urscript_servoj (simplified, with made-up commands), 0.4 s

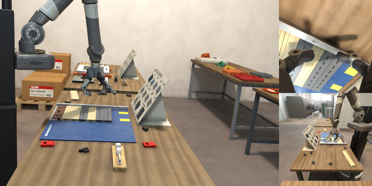R joints 10 33 6 137 -23 10 7, 417 -28 84, 3 0 -100, 100 9 3, 46, tips 0 -36 158, 30 120 161, 0 34 160, -30 123 159. Torso joints 906. Base. Camera -182 -1709 541, 46 85 -23, 89 -46 9
servoj([0.1744, 0.5723, 0.1002, 2.3948, -0.4035, 0.1820, 0.1267])
rq_move(177)
set_thumb([0.000, -0.036, 0.158])
set_index([0.030, 0.120, 0.161])
set_middle([0.000, 0.034, 0.160])
set_ring([-0.030, 0.123, 0.159])
set_torso([0.906])
set_base([0.000, 0.000, 0.0000])

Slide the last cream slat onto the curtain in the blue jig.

servoj([0.0645, 0.5846, 0.2280, 2.3996, -0.6715, 0.2051, -0.2005])
rq_move(178)
set_index([0.030, 0.123, 0.158])
set_ring([-0.030, 0.125, 0.156])
